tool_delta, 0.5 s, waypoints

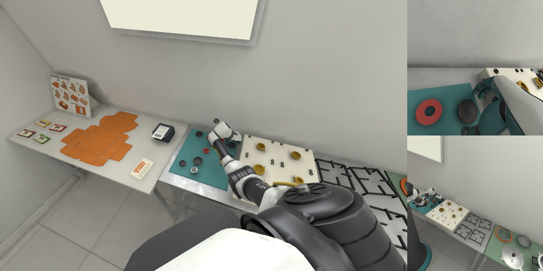R 189 722 561, 0 100 0, 90 0 44, 64, tips 15 7 124, 24 86 126, 6 86 125, -10 40 66, -21 39 60. Base. Head -26 49. Camera 760, 0 75 66, 100 0 0

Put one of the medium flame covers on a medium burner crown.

R500500519500500500501t500500500i500501500m500501500r500500500l500500500 B500500500
